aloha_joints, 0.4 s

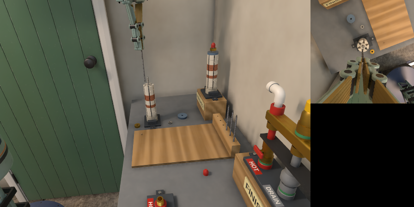R joints -22 31 108 0 41 51, 695 267 375, 0 0 -100, -50 -87 0, 3. Torso joints 220. Base. Camera 737 -580 534, 0 89 -46, 100 -5 -9
[-0.381, 0.545, 1.886, 0.002, 0.710, 0.899, 0.02, 0.220, 0.000, 0.000, 0.000]

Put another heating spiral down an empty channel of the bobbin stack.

[-0.387, 0.569, 1.904, -0.013, 0.665, 0.917, 0.00, 0.220, 0.000, 0.000, 0.000]
